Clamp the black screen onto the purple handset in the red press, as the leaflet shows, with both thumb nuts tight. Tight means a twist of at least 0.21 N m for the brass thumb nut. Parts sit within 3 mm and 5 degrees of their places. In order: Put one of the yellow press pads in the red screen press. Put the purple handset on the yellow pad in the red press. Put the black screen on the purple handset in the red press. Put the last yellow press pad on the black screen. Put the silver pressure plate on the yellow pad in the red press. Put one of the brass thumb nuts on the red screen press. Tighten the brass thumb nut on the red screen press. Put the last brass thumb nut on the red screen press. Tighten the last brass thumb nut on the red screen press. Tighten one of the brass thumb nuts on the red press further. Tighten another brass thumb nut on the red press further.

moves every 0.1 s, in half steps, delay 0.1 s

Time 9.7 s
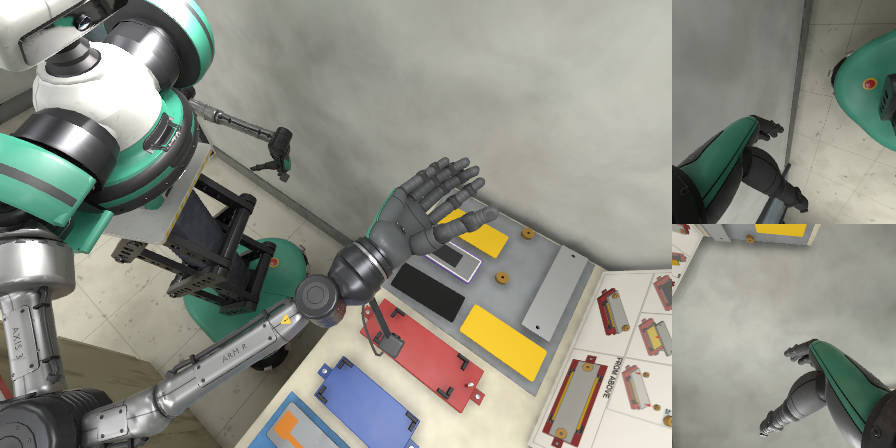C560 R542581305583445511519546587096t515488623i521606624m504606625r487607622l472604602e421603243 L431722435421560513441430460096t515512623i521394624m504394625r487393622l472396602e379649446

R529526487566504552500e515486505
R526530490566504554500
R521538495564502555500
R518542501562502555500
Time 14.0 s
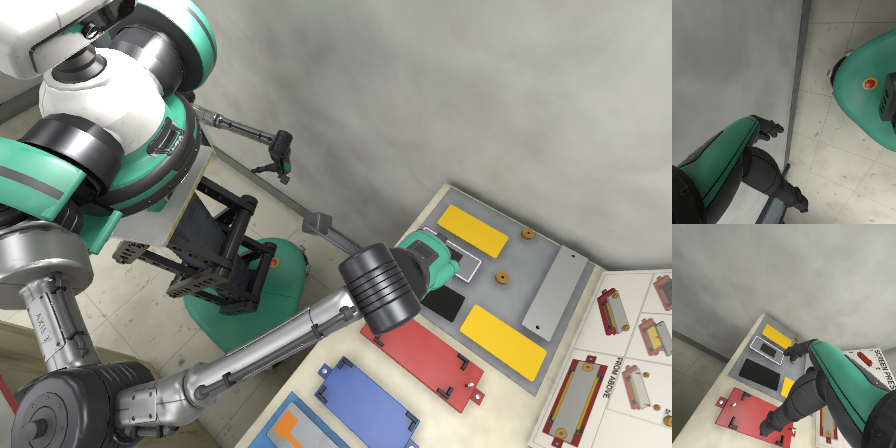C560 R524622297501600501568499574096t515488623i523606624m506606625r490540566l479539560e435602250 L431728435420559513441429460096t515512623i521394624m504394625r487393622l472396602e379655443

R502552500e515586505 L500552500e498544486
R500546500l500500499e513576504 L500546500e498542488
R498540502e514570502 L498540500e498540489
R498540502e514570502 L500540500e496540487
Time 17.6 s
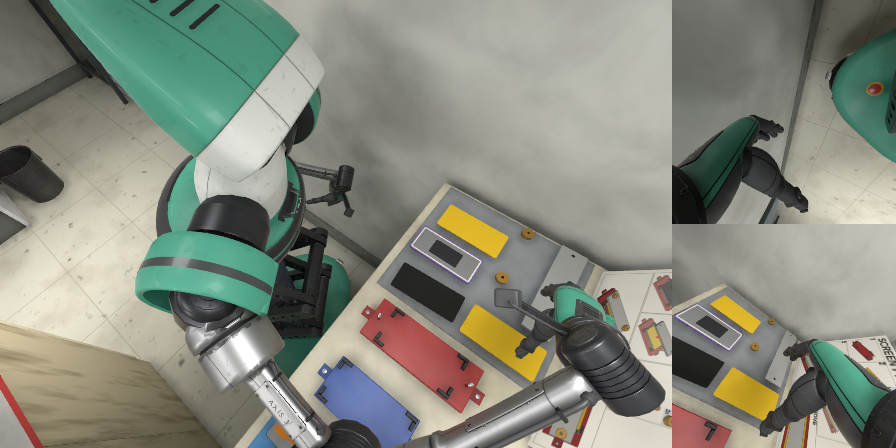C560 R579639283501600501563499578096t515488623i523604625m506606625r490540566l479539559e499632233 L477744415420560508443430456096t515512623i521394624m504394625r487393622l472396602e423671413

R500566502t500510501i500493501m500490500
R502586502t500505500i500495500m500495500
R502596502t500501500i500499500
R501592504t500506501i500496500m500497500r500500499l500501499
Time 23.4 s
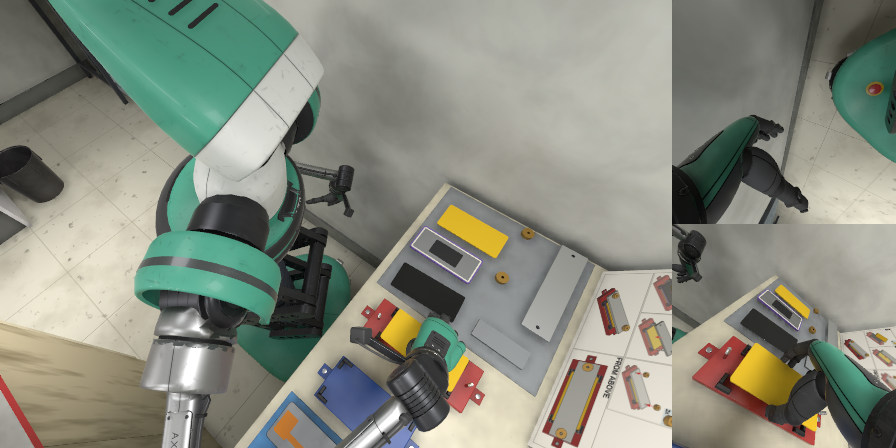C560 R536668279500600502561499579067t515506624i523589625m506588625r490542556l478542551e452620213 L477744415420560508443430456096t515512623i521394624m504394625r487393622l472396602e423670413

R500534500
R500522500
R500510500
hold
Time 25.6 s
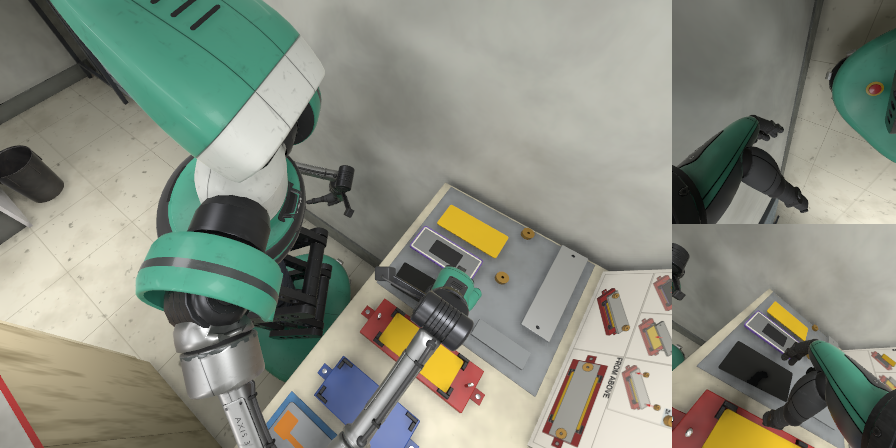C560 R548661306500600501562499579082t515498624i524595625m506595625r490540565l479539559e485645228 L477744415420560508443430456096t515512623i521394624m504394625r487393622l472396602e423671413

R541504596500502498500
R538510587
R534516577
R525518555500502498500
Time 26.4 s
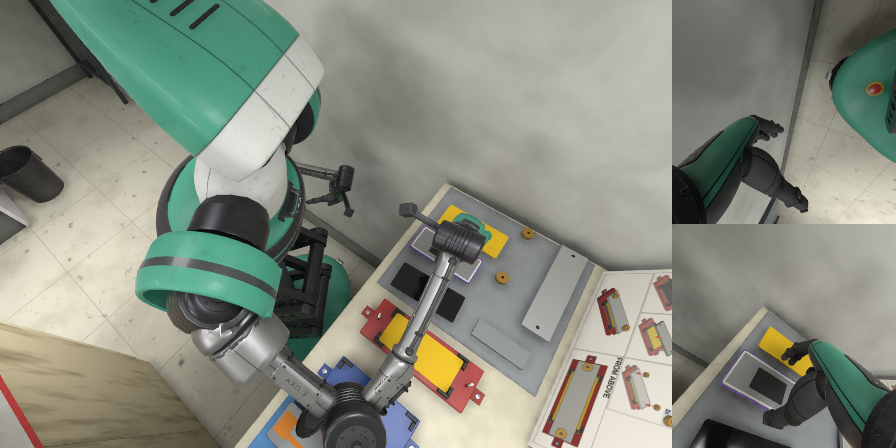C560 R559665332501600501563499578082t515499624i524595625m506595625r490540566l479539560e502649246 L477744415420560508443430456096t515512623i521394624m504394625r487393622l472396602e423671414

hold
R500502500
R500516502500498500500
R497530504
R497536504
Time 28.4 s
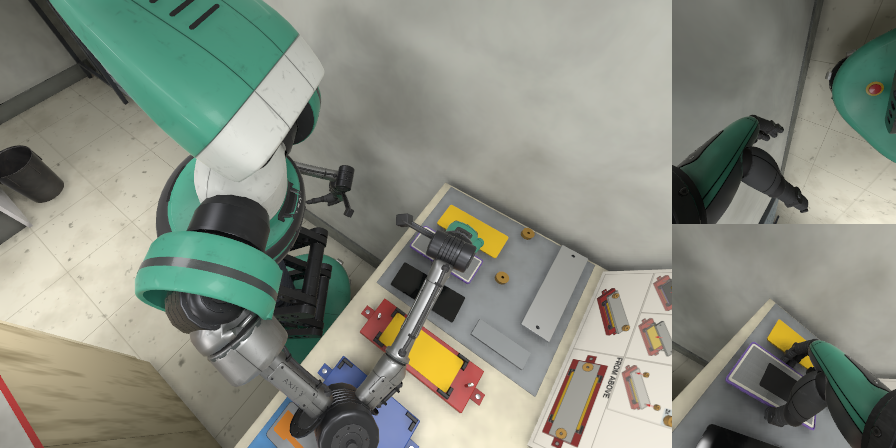C560 R559674333501600501562499578070t515504624i524588625m506589626r490540566l479539560e499653246 L477744415420560508443430456096t515512623i521394624m504394625r487393622l472396602e423671413

Rt501518500i500494500m500493499r500500497l501500497
Rr500500497l501501497
Rt501517499i499492500m500492499r500500497l501501497
R500500500r500500497
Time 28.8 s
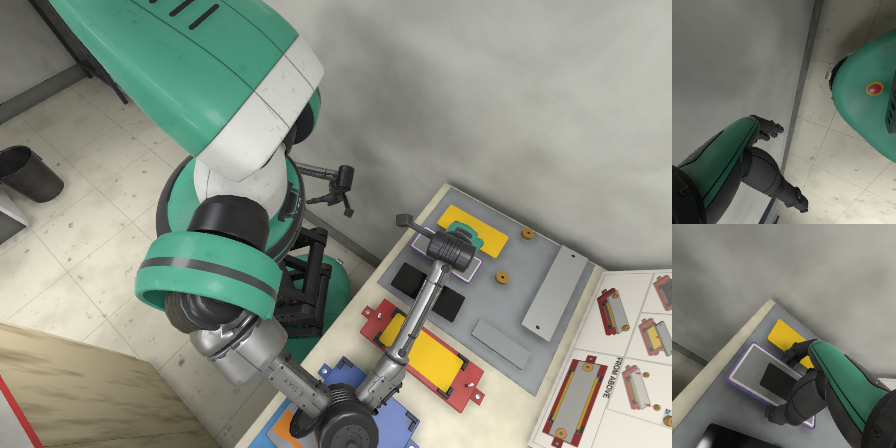C560 R559674333501600501562499578067t515506624i524588625m506588625r490540562l479540556e499653246 L477744415420560508443430456096t515512623i521394624m504394625r487393622l472396602e423671413

Rr500500497l500500498
Rr500500497l500500498
R500498500
R500494500r500501497l500501498
R500486500
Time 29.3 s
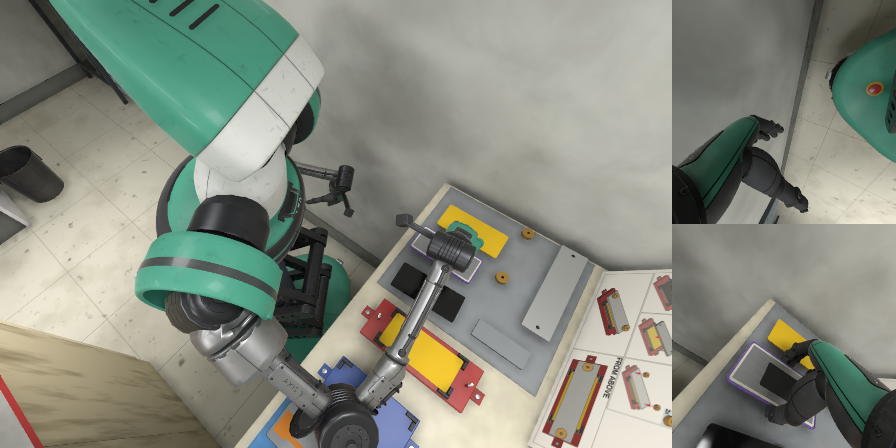C560 R559674333501600501562499578067t515506624i524588625m506588625r490540559l479540553e499653246 L477744415420560508443430456096t515512623i521394624m504394625r487393622l472396602e423671413

R500470500
R499454496r500501499l500501499
R489440478
R480438452
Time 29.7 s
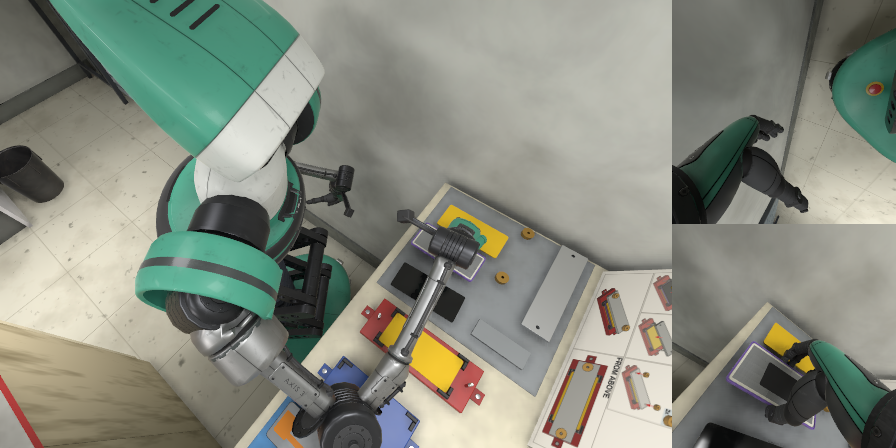C560 R558668332501600501562499578067t515506624i523588625m506588625r490542557l478542552e500650245 L477744415420560508443430456096t515512623i521394624m504394625r487393622l472396602e423671413

R468458422r499501499
R460484400
R454500389
R454502389
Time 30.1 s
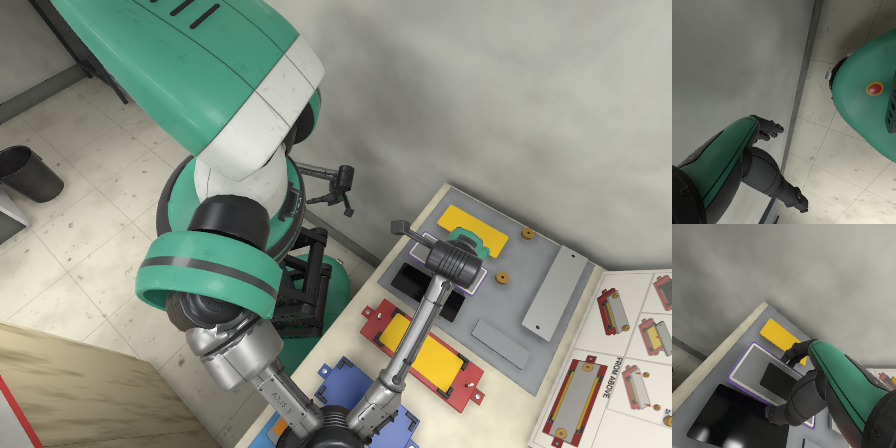C560 R552661315502600501562498578067t515506624i523588625m506588625r490543556l478542551e488646231 L477744415420560508443430456096t515512623i521394624m504394625r487393622l472396602e423671413

R454502389
R455500391e390438431
R457500395e389420439
R461500404
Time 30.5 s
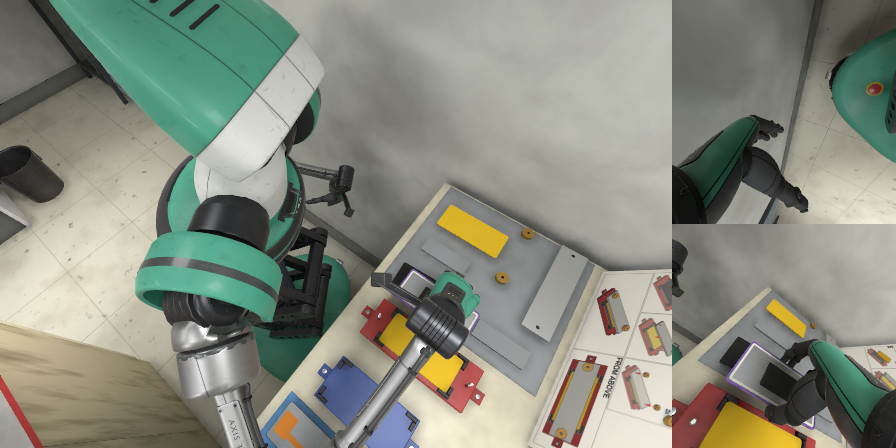C560 R543661293502600501562498578067t515506624i523588625m506588625r490543556l478542551e465634217 L477744415420560508443430456096t515512623i521394624m504394625r487393622l472396602e423670413

R469500428
R482498450
R492500474
R497500491
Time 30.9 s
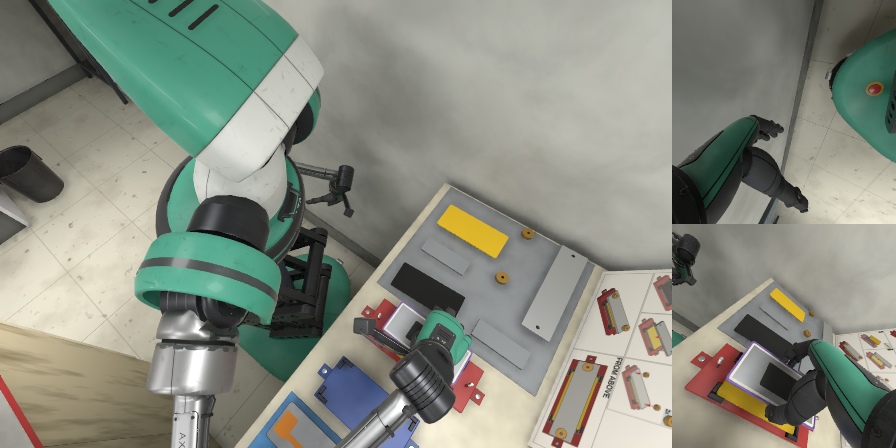C560 R537661279501600501562498578067t515506624i523588625m506588625r490543556l478542551e453621213 L477744415420560508443430456096t515512623i521394624m504394625r487393622l472396602e423671413

hold
hold
R498518500
R498536498
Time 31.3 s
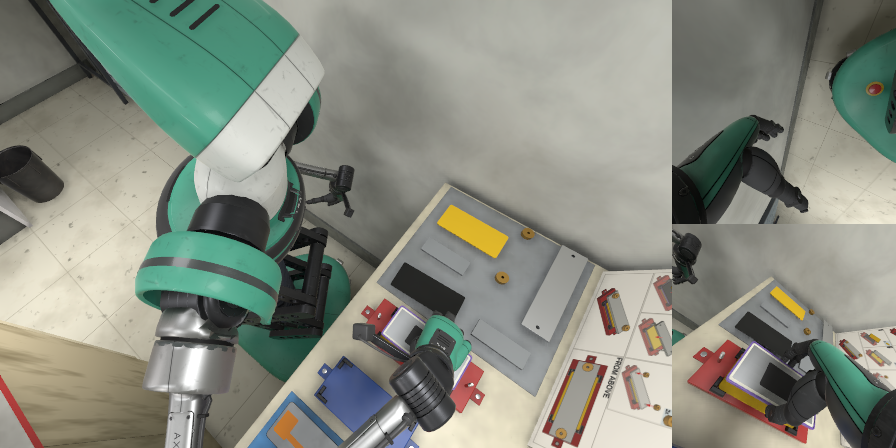C560 R537662279501600501563498578067t515506624i523588625m506588625r490543556l478542551e453621213 L477744415420560508443430456096t515512623i521394624m504394625r487393622l472396602e423671413

R498546498500498502500t500516499
R498542498
R498534500
R500522500
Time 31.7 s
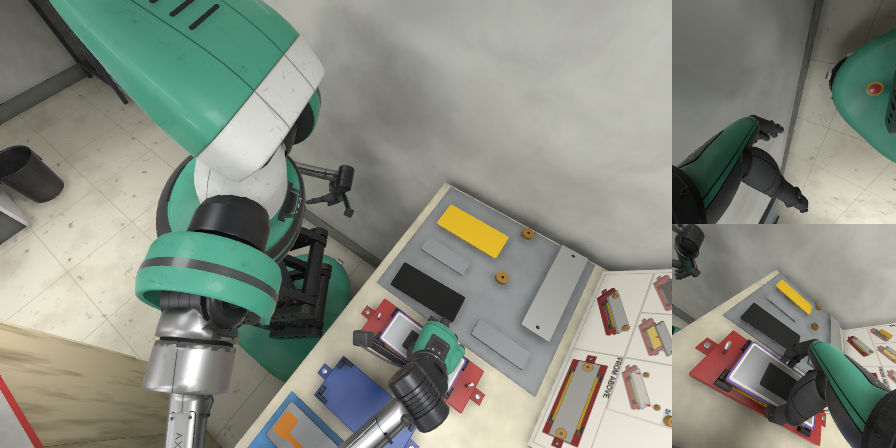C560 R537671278500600501562499579067t515506624i523588625m506588625r490543556l478542551e453622213 L477744415420560508443430456096t515512623i521394624m504394625r487393622l472396602e423671413

R500510502
hold
hold
hold
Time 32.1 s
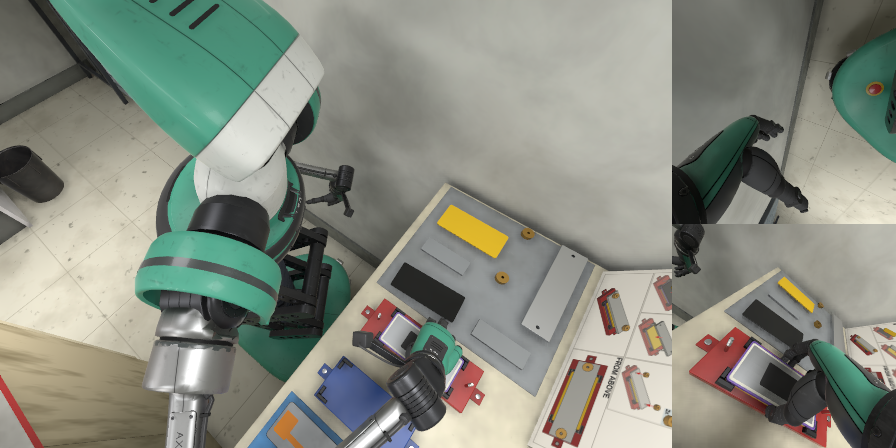C560 R537673279500600501562499578067t515506624i523588625m506588625r490543556l478542551e453622213 L477744415420560508443430456096t515512623i521394624m504394625r487393622l472396602e423671413

Rt500512500i500494500m500494500
Rt500504500i500498500m500498500
R500496500t500499500i500501500m500501500
R500494500t500499500i500501500m500501500
R500486500t500498500i500502500m500502500
R500476502t500498500i500502500m500502500
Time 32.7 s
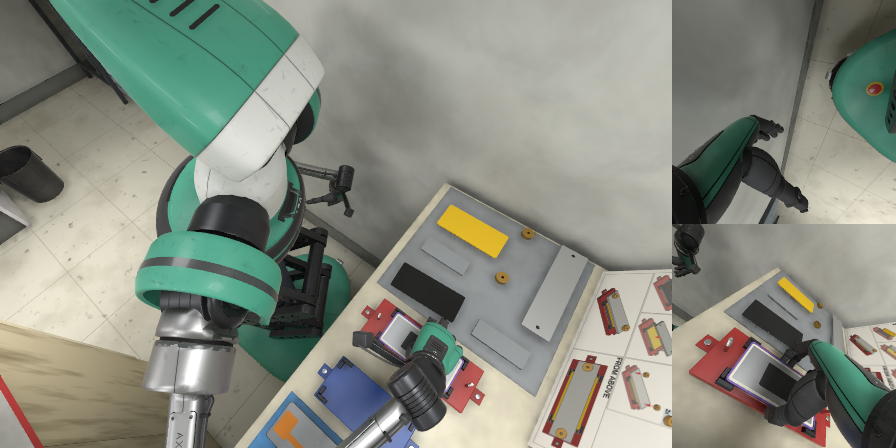C560 R537672279500600501562499578071t515504624i524590625m506590625r490543556l478542551e453622213 L477744415420560508443430456096t515512623i521394624m504394625r487393622l472396602e423671413

R501460508t500494500i500505500m500505500r500499501l500499501
R505450519i500505500r501497503l500500503
R514456547500498500500r500498506l500499504
R520470572500494500500i500501500l501497504
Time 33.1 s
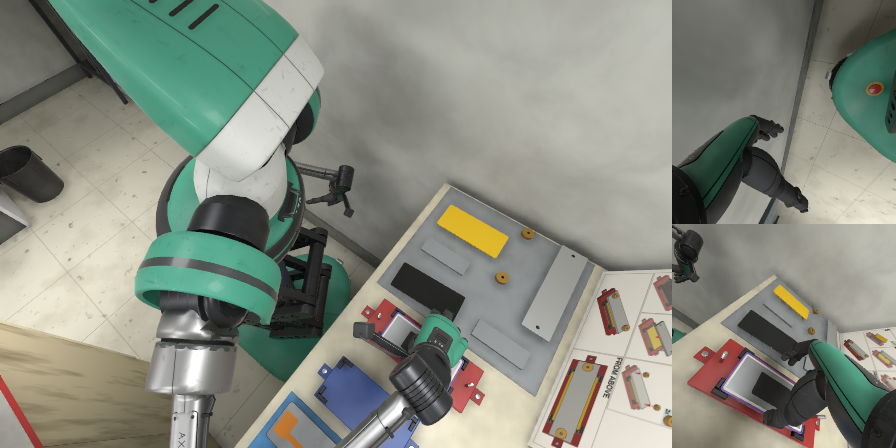C560 R538663283501600501562499579082t515498624i524595625m506595625r490540559l478541554e457627214 L477744415420560508443430456096t515512623i521394624m504394625r487393622l472396602e423671413

R525486591500494500500r500500503l501498504
R527496596500494500500r500500502
R524508589r500500502
R520518574500496498500r500500502l500500502
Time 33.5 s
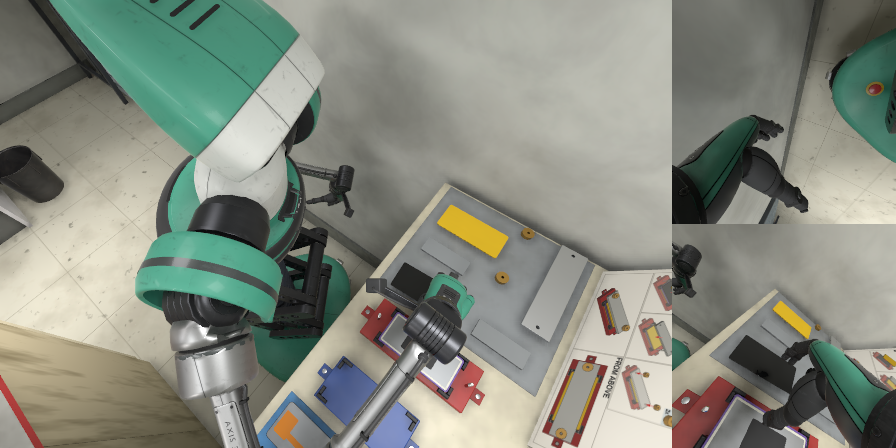C560 R543662302500600501558499581082t515498624i524595625m506595625r490540563l479539558e476643223 L477744415420560508443430456096t515512623i521394624m504394625r487393622l472396602e423671413

R514522551r500500502
R509520532r500500502
R504512515
hold
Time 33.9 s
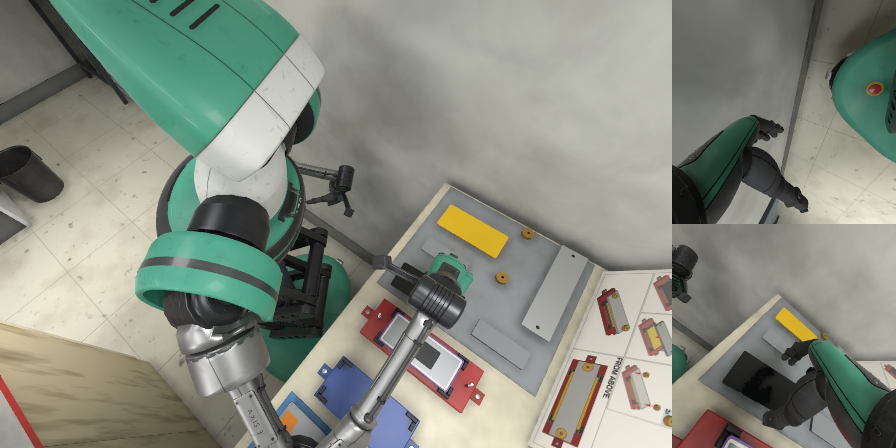C560 R545666310501600501557499582082t515498624i524595625m506595625r490540565l478539559e482647228 L477744415420560508443430456096t515512623i521394624m504394625r487393622l472396602e423671413

hold
hold
R498516502t500504500i500498500m500498500
R497532504500498500500t500509501i500495501m500496500r500500499l501500499
R497540504t500504500i500498500m500498500r500500501l501500500
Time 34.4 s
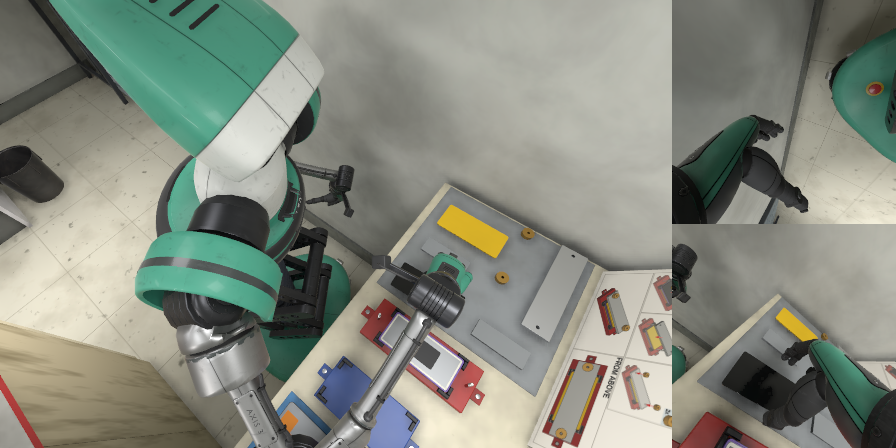C560 R545668310501600501557498582079t515500624i524594625m506594625r490540566l478539559e481648228 L477744415420560508443430456096t515512623i521394624m504394625r487393622l472396602e423671413

R500538502t500499500
R500532500r500500501l500500501
R500520500
R500510500
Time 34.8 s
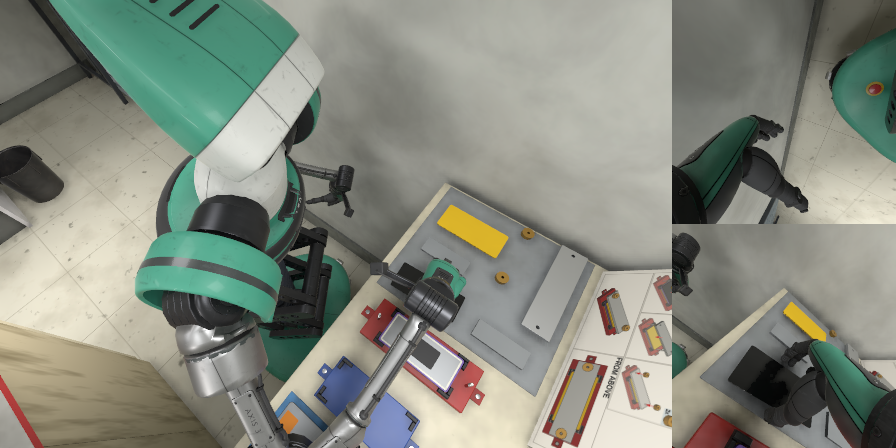C560 R545675310501600501557498582077t515501624i524593625m506592625r490540566l479539559e479650228 L477744415420560508443430456096t515512623i521394624m504394625r487393622l472396602e423671413

hold
hold
Rt500505500i500494500m500495500
R500502500
Ri500494500
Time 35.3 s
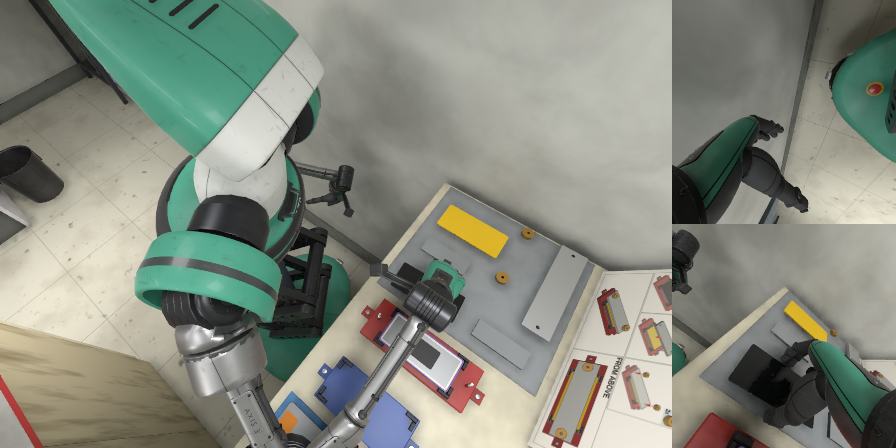C560 R545675310501600501557498582075t515501624i524590625m506592625r490540566l479539560e479650228 L477744415420560508443430456096t515512623i521394624m504394625r487393622l472396602e423671413

Rt500506500i500494500m500495500
Rt500506500i500494500m500495500
Rt500506500i500494500
Rt500502500i500500501m500495500
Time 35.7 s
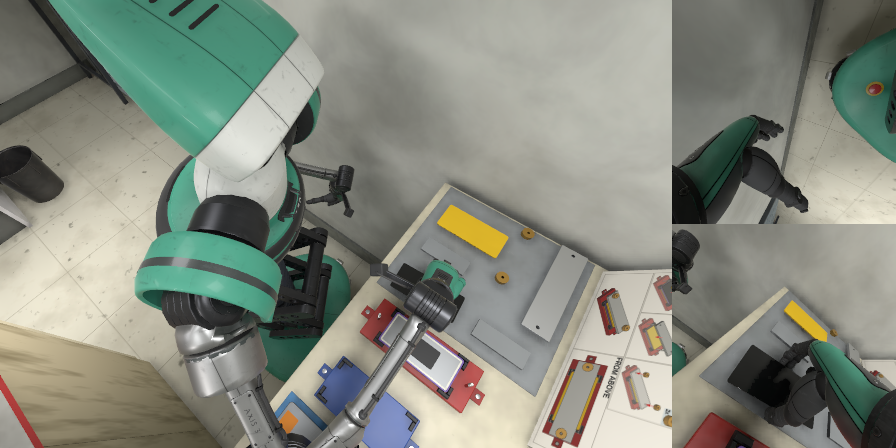C560 R545675310501600501557498582066t515504624i524583625m506586625r490540566l479539560e479650228 L477744415420560508443430456096t515512623i521394624m504394625r487393622l472396602e423671413

Ri500501500m500495500
Rm500495500
Rt500505501i500499500m500500501
Rt500511501i500496500m500497500r500501498l500500499
Rt501517500i499493500m500495500r500500497l501500497
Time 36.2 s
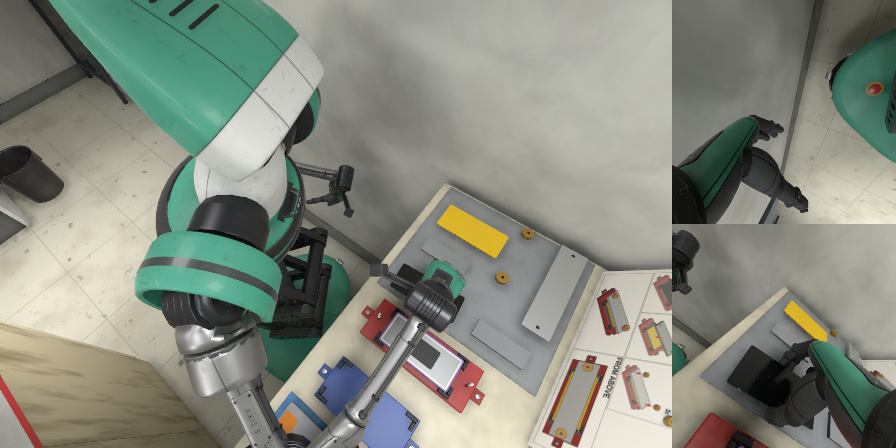C560 R545675310501600501557498582065t515504624i524583625m506583625r490540566l479539560e479650228 L477744415420560508443430456096t515512623i521394624m504394625r487393622l472396602e423671413

Rt501518499i499492499m500494499r500500497
Rr500500497l501500497
Rm500493499r500500497l501500497
Rr500500497
Rr500500497l500500498
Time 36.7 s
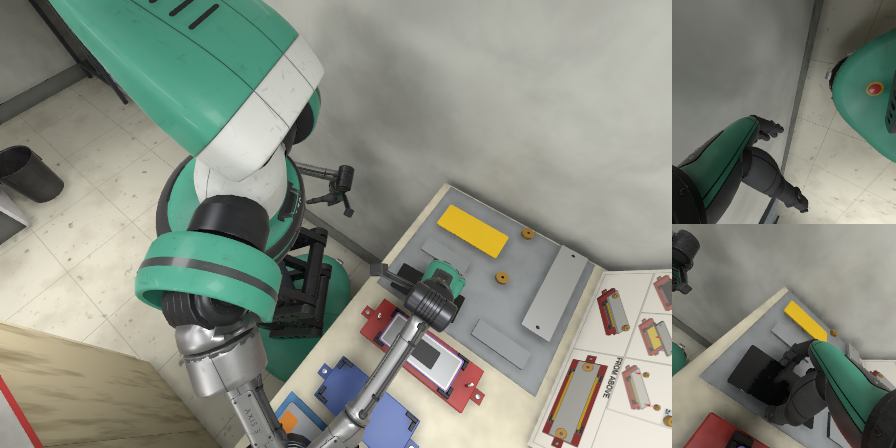C560 R545675310501600501557498582063t515505624i523583625m506583625r490540561l479539555e479650228 L477744415420560508443430456096t515512623i521394624m504394625r487393622l472396602e423671413

hold
Rr500501497l500500498
R498500500
R498494500
R500482500r499501499l500501499
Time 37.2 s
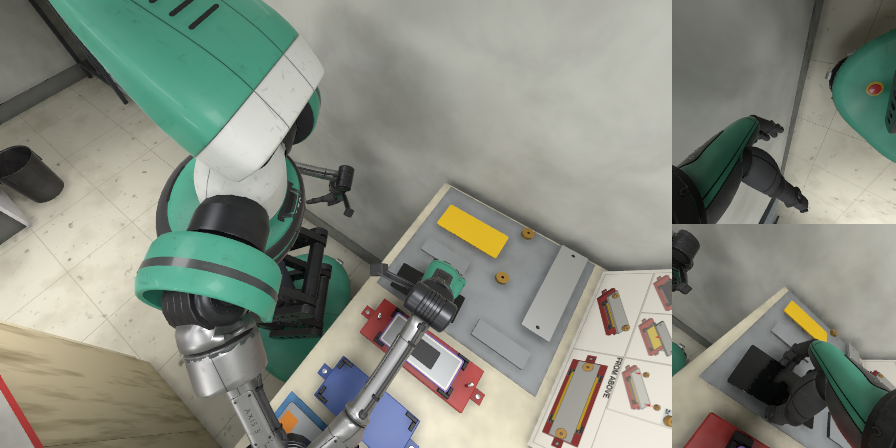C560 R545675310501600501557498582063t515506624i523583625m506583625r490541558l479539553e479650228 L477744415420560508443430456096t515512623i521394624m504394625r487393622l472396602e423671413

R500464500
R496448487500502500500
R491438466t500516500i500492500r500501499l500501499e494464477
R484448437500504500500
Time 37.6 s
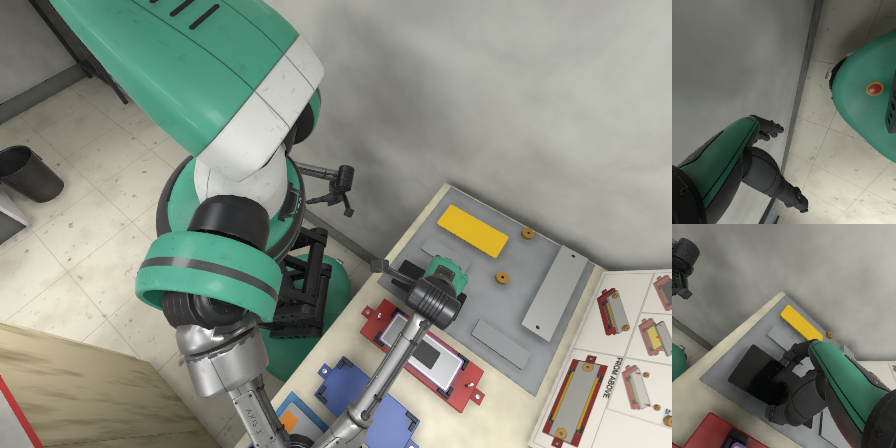C560 R545667309501600501557498582063t515506624i523583625m506583625r490541557l478540552e479646226 L477744415420560508443430456096t515512623i521394624m504394625r487393622l472396602e423671413

R479472409500506500500
R474494398500506502500
R474502400500506502500
R479502419500506500500
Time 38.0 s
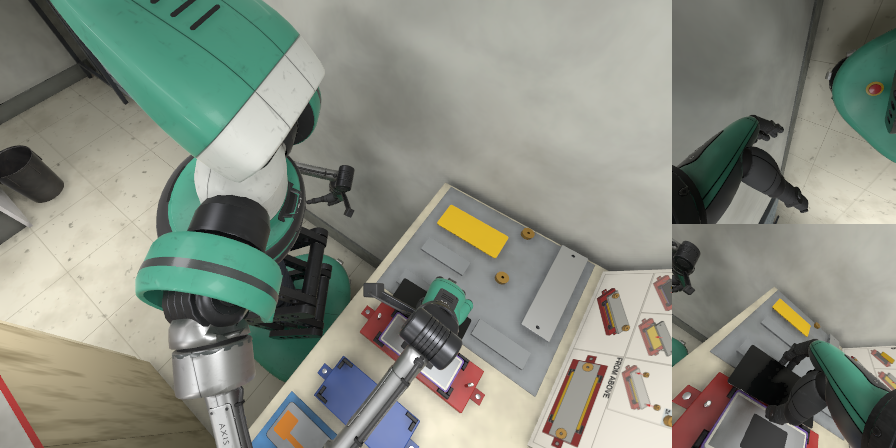C560 R540662291501600501560498580063t515506625i524583625m506584625r490542556l478541551e462633216 L477744415420560508443430456096t515512623i521394624m504394625r487393622l472396602e423671413

R484500440
R490500464
R497500483500502502500
hold
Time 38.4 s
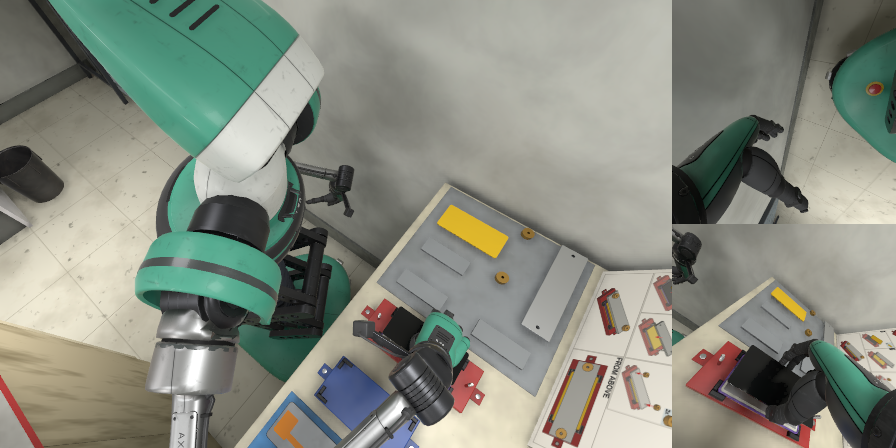C560 R537663280501600501562498578063t515506625i524583625m506584625r490542556l478541551e453622213 L477744415420560508443430456096t515512623i521394624m504394625r487393622l472396602e423671414

hold
R500514500
R500528500500502500500t502515500r500501499l500501500
R500532500
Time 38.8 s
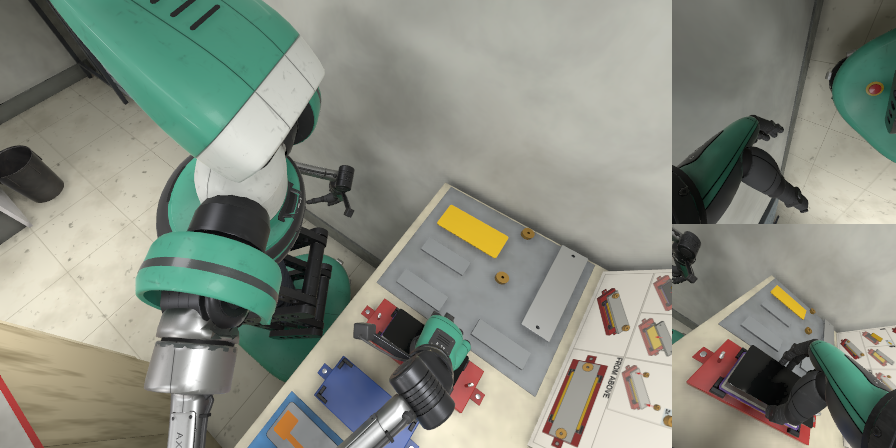C560 R537664279501600501563499578063t515506625i524583625m506584625r490542556l478541551e453622213 L477744415420560508443430456096t515512623i521394624m504394625r487393622l472396602e423671414

R500528500
R500522500
R498518500
R500508500
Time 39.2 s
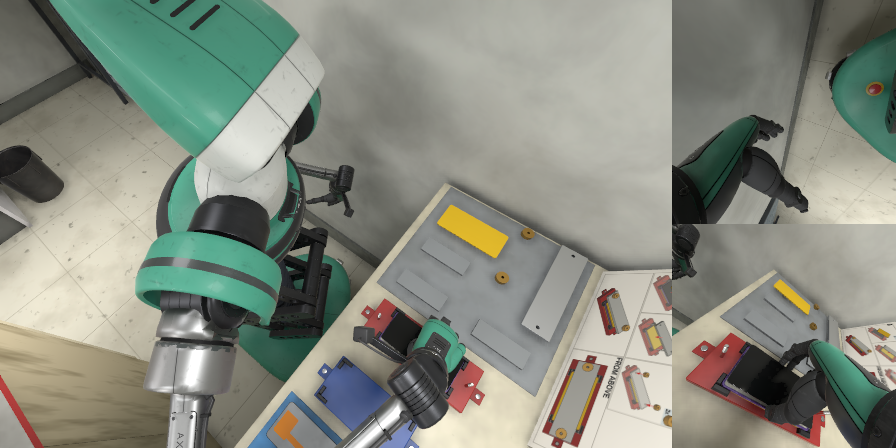C560 R537670279501600501563499577063t516506625i524583625m506583625r490543555l478542551e453623213 L477744415420560508443430456096t515512623i521394624m504394625r487393622l472396602e423671414

hold
hold
Rt500512500i499494500m500495499
R500500500t500504500i500498500m500498500
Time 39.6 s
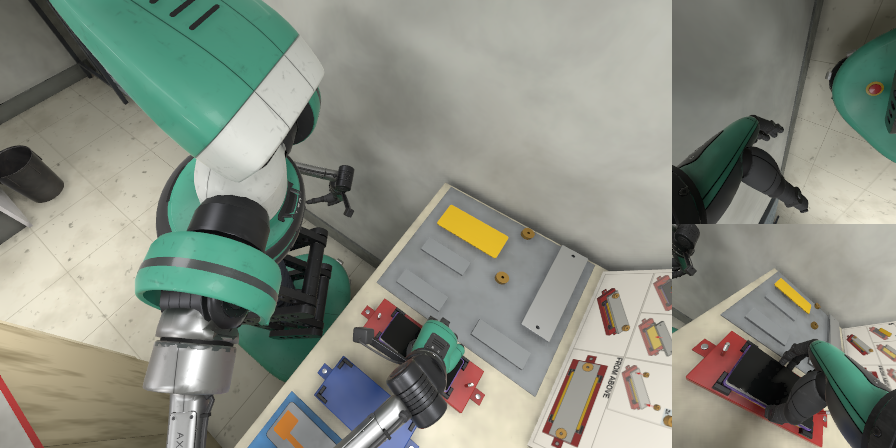C560 R537671279501600501563499577063t515505625i524583625m506583625r490543555l478542551e453623213 L477744415420560508443430456096t515512623i521394624m504394625r487393622l472396602e423671414

R500498500t500499500i500501500m500501500
Rt500499500i500501500m500501500
R500496500t500499500i500502500m500502500
Ri500501500m500501500
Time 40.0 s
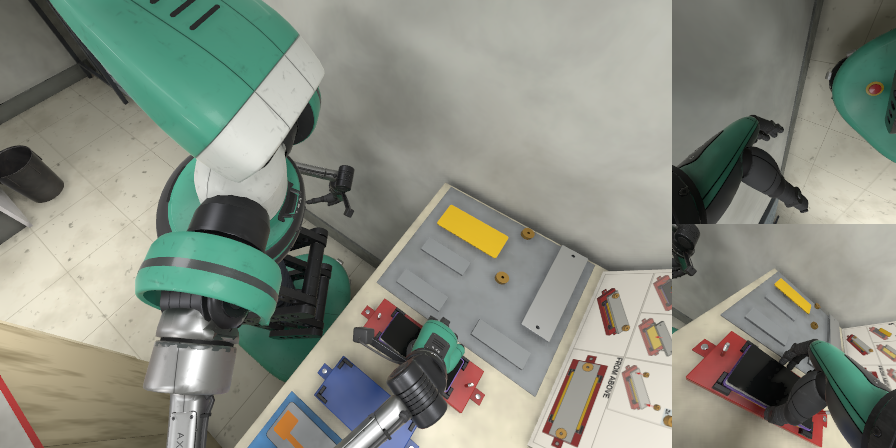C560 R537670279501600501563499577067t515503625i524585625m506585625r490543555l478542551e453623213 L477744415420560508443430456096t515512623i521394624m504394625r487393622l472396602e423671414

hold
Rt500501500i500503500m500503500r500499502l500499501
Rt500502500r500498506l501498505
Rr500499504l500499503
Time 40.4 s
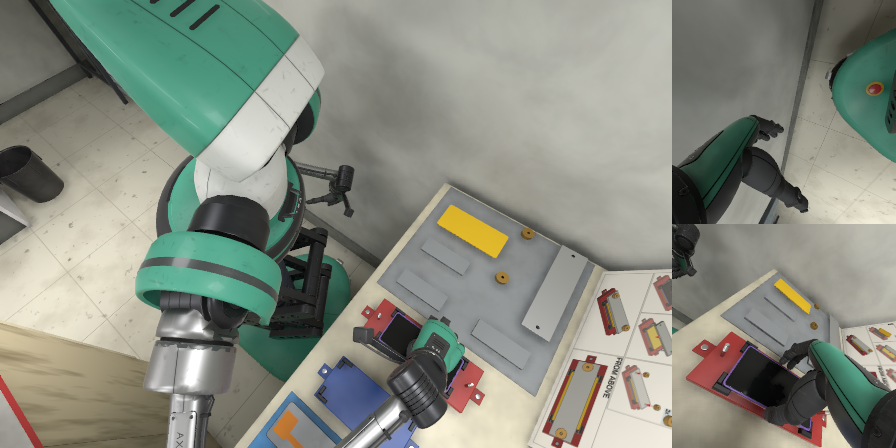C560 R537670279501600501563499577069t515504625i524587626m506588625r490542558l478541552e453623213 L477744415420560508443430456096t515512623i521394624m504394625r487393622l472396602e423671414

Ri500497500m500497500r500499508l501498507
Rt500507500i500495500m500495500r500499506
R498500502t500509500m500495500
Rt500504500i500495500m500495500
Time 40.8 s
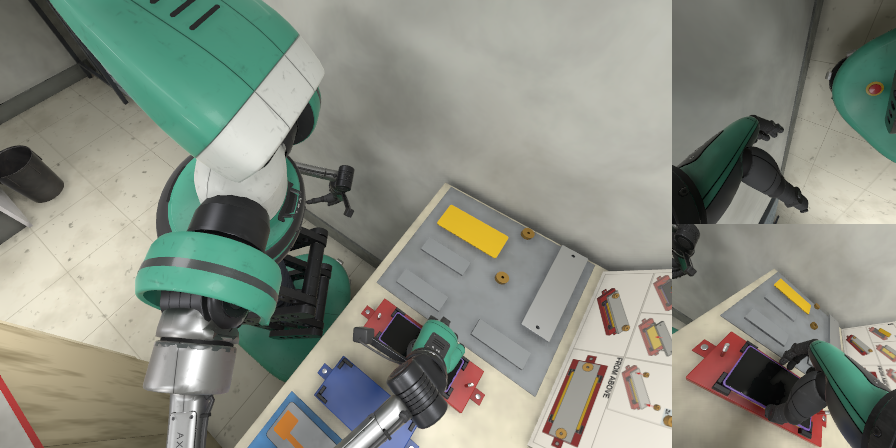C560 R537670279501600501563499577059t515509625i524584625m506584625r490540566l479539559e453623213 L477744415420560508443430456096t515512623i521394624m504394625r487393622l472396602e423671414

Rt500504500i500496500m500496500
R500500502t500499500i499500500m500499500
R498500502t500505500i500499500m500498500r500500499
R495500503t500511499i500495500m500494499r500500497l500500498
R495500503t501516498i500493499m500493498l501500497
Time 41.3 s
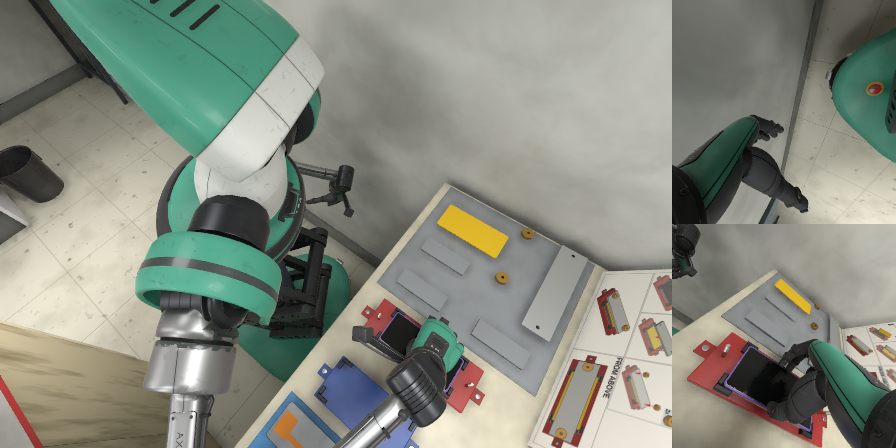C560 R537670280501600501563499577055t515511625i524581626m506582626r490540565l479539559e453622213 L477744415420560508443430456096t515512623i521394624m504394625r487393622l472396602e423671413

Rr500500497
Rt501510499i499498500m500495499r500500497l501501497
R503502496t500496501i500502500m500501501r500500497
R507500493t499490501i500504500m500504501r500501498
